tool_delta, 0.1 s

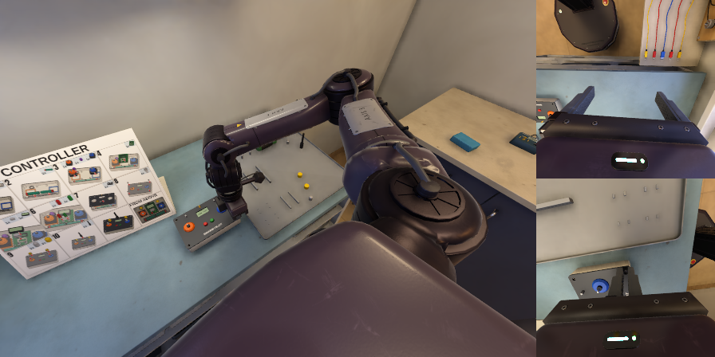R -101 599 327, 0 100 0, 51 0 -86, 8. L -397 417 -78, 0 100 0, -85 0 -53, 110. Base. Head -46 52. Camera 649, 0 78 62, 100 0 0

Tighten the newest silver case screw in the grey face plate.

R500500501500500558493 L500500500500500500500 B500500500
